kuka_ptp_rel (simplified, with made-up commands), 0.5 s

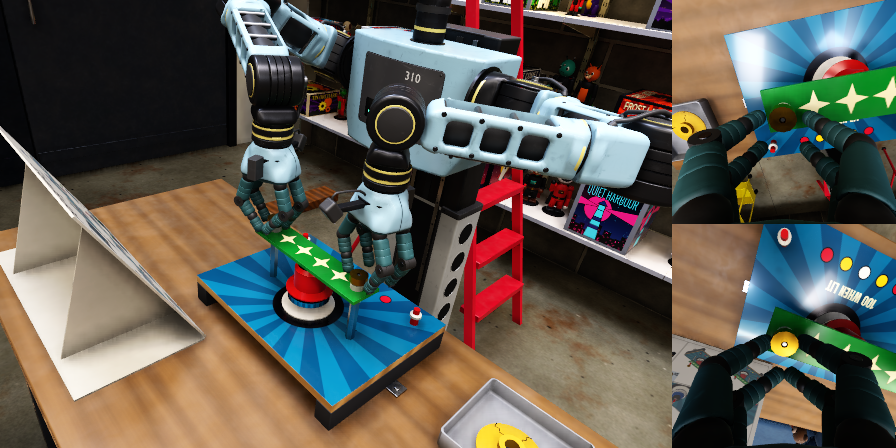R joints 115 0 -113 77 -59 75 136, 461 58 165, 0 0 -100, -37 93 0, 22, tips 19 -18 130, 19 20 131, -19 7 127, -19 -7 127. L joints 102 64 -96 117 -83 92 -47, 424 244 164, 0 0 -100, -18 -98 0, 35, tips 18 26 131, 19 -26 131, -19 -25 131, -19 25 131. Torso joints 716. Base. Camera 850 576 534, -63 -60 -49, -73 68 10

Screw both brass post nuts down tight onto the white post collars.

R: PTP_REL {A1 1.80, A2 0.38, A3 -2.18, A4 0.96, A5 2.23, A6 -1.37, A7 17.23}
R: GRIP(4.6)
R: SET_thumb({thumb_x -0.2, thumb_y 5.7, thumb_z -2.3})
R: SET_index({index_x 0.0, index_y -8.6, index_z -4.5})
R: SET_middle({middle_x 0.0, middle_y -8.2, middle_z -4.1})
R: SET_ring({ring_x 0.0, ring_y 8.2, ring_z -4.1})
L: GRIP(35.0)
